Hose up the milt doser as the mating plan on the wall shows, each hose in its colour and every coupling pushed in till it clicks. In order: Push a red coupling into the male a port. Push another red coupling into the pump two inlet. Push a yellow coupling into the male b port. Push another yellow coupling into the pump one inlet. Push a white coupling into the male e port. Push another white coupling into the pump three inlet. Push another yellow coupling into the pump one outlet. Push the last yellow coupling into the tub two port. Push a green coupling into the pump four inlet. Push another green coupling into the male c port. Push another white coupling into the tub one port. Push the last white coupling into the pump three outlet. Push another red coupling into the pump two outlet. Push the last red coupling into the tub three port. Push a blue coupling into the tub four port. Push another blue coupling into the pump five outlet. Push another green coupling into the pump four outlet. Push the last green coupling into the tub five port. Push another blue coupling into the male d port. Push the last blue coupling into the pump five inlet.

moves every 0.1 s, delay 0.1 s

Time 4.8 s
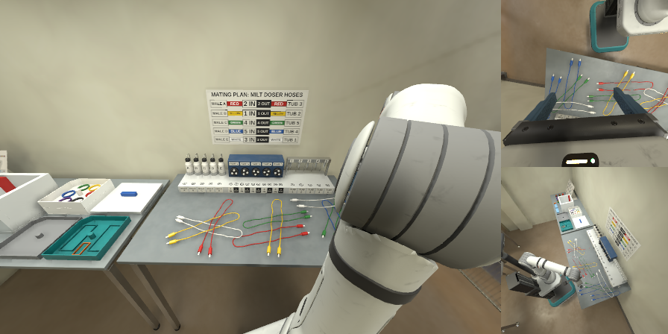C531 R589582353500600500404500473110e533522279 E485531

hold
R500498500
R500492500e500492500
R500484500e500484500
R500478500e500478500
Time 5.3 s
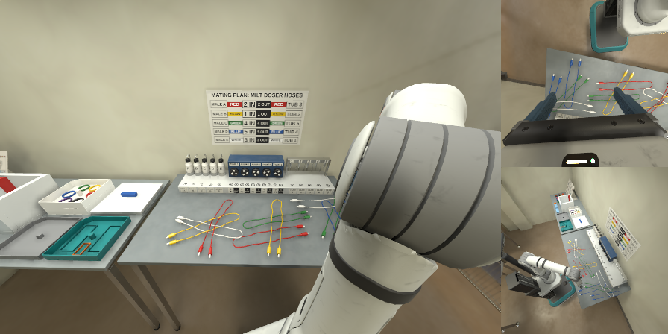C531 R589582353500600500404500473110e533523279 E485531

R500473500e500478500
R500473500e500478500
R500477500e500478500
R500478500e500478500
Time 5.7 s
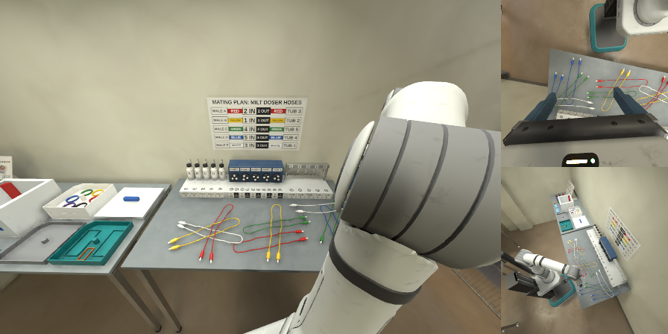C531 R589580353500600500404500473110e533523279 E485531

R500479500e500478500
R500479500e500478500
R500478500e500478500
R500478500e500478500
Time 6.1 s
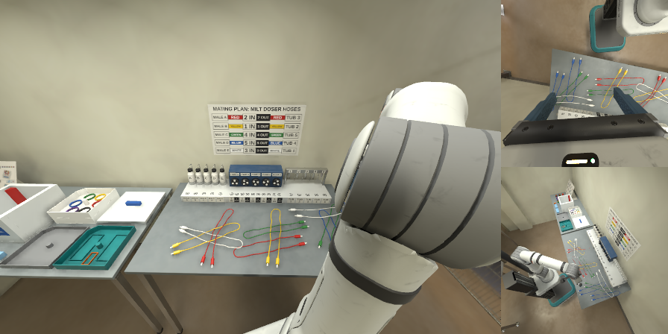C531 R589581353500600500404500473110e533522279 E485531

R500480500e500478500
R500486500e500479500
R500493500
hold
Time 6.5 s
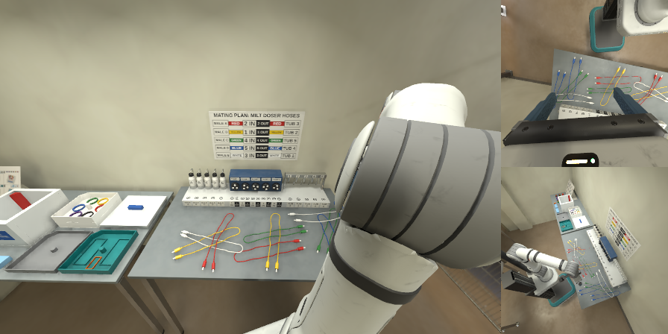C531 R589582353500600500404500473110e533523279 E485531

hold
hold
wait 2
B500500505
B499500514
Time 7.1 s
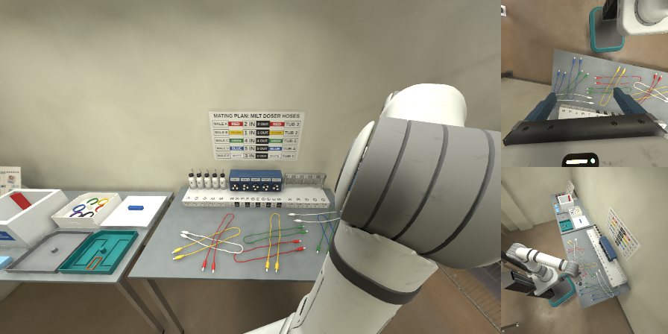C531 R589582353500600500404500473110e533522279 E485531

B499500528
R499500500 B499500543
B498500558
B497500572
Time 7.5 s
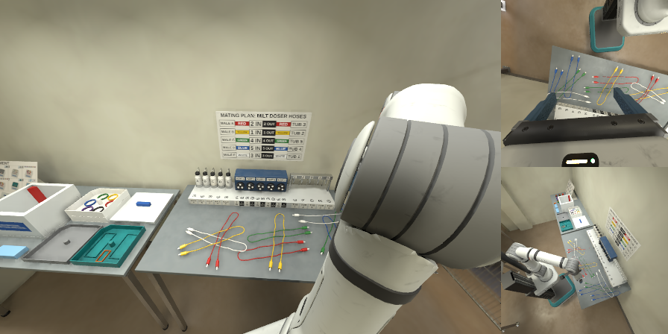C531 R589582353500600500404500473110e533522279 E485531

B497500583
R500499500 B497501595
R498500502 B497500605
R499500500 B496500612
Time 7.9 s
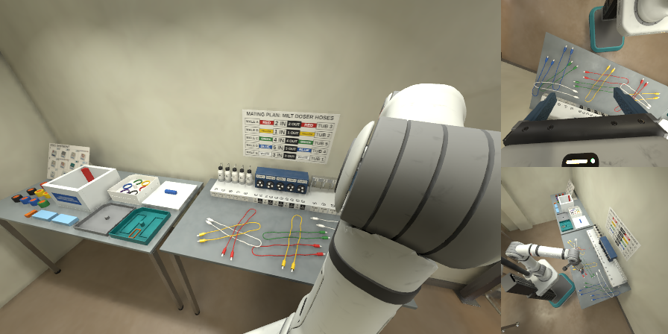C531 R589582353500600500404500473110e534522279 E485531

R502500498500499500500 B498502616
B499502618
R496500503 B496499617
B494498615
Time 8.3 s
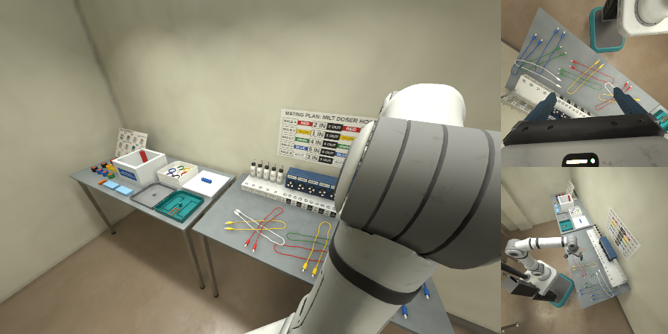C532 R589582353500600499404500472110e535522278 E485531

B498504600
B497503593
B495499582
R510500494 B498502573
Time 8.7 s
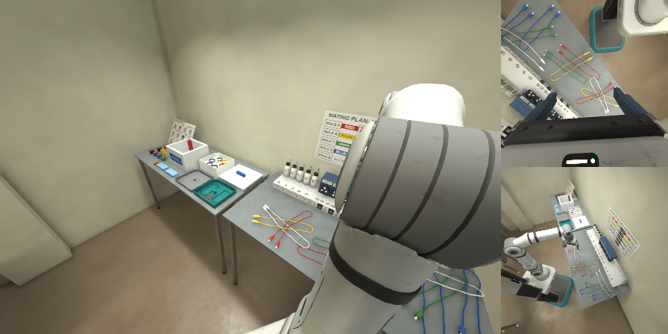C531 R589582353500600499404500472110e535522278 E485531

B499505559
R492499504 B498502546
R506500497 B498501535
R506500497500501501500 B500504521
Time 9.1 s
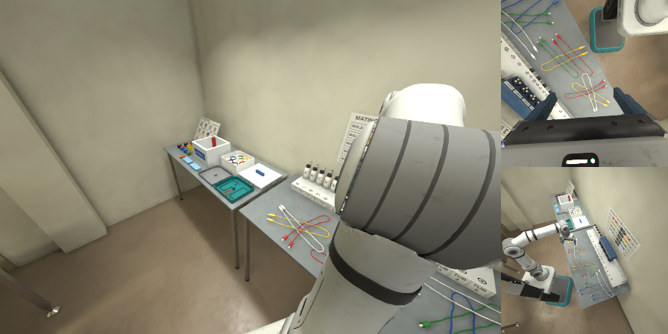C531 R589582353500600499404500472110e533522279 E485531

R495500503 B505503511
R499500501 B515503505
B526502499
B535501491
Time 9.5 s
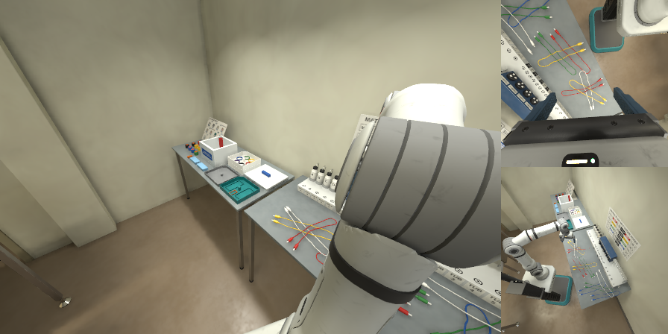C531 R589582353499600499404499473110e533522280 E485531

B541500485
B544500483
B545499481
B544498479
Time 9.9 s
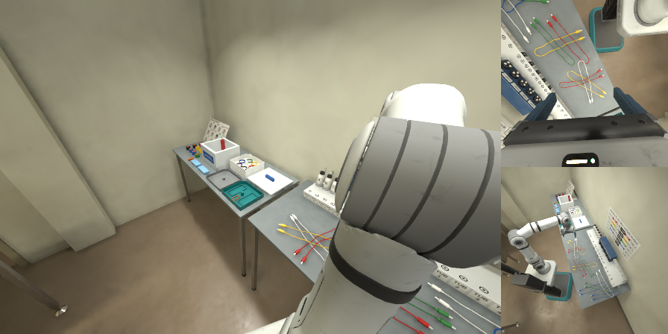C531 R589582353499600499404499472110e534522277 E485531

R501500500 B539498479
B531498481
R500499498 B521497484
R500499497 B510497487
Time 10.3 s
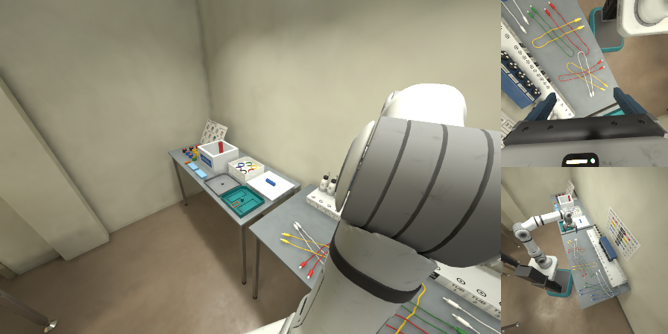C531 R589582353499600499404499472110e534522278 E485531

B502496486
B499496481
B499496472
B498496460
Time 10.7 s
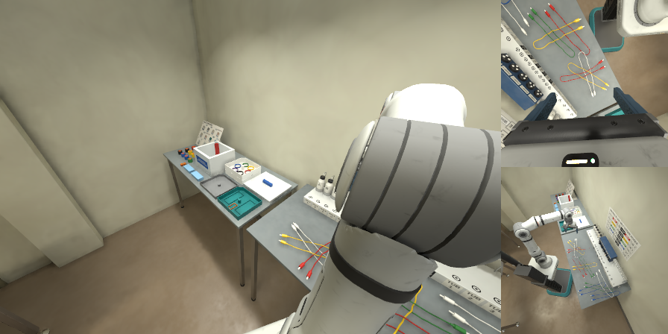C531 R589582353499600499404499473110e533522279 E485531

R501500500 B498496447
B497496435
B497496423
B496495412
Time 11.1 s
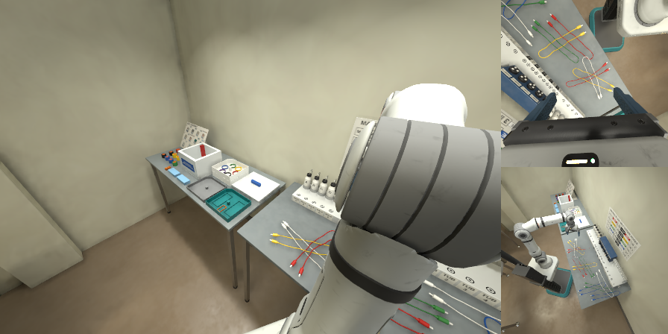C531 R589582353500600499404499472110e533522279 E485531

B496496402
R500500499 B496495393
R501500499500501500500 B496495385
R501500500 B496495377
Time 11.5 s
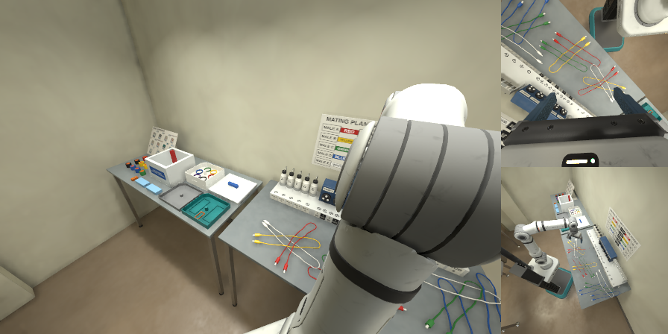C531 R589582353499600499404499473110e533522279 E485531

B497496373
B497496374
B496496377
B495497377
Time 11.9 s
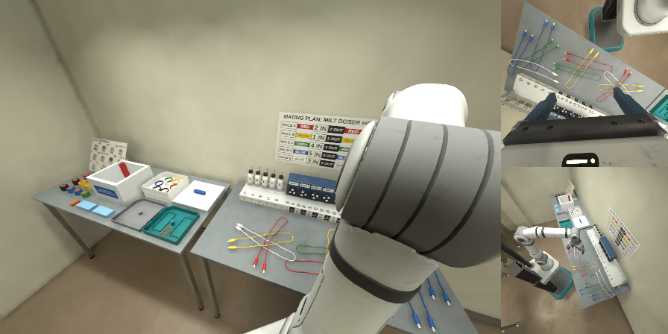C531 R590582353499600499404499473110e533522279 E485531

B496496378
B497493384
R502503505500500500500 B494496394
B492498402
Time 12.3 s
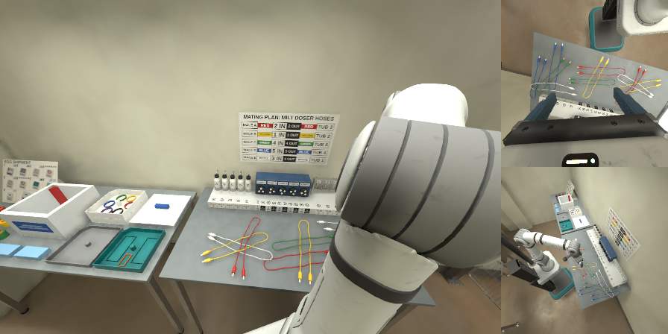C532 R589583352499600499404499473110e532522278 E485531

B495494415
B496492426
B495496441
B496495451
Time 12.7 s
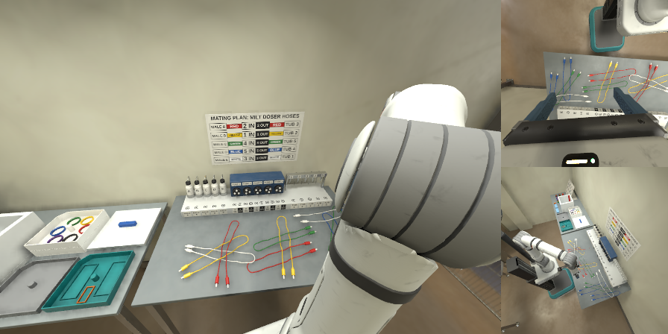C532 R589583352499600499404499473110e532522277 E485531

R498498498 B497493465
R502503506 B497494477
R499500501500499500500
R497497497
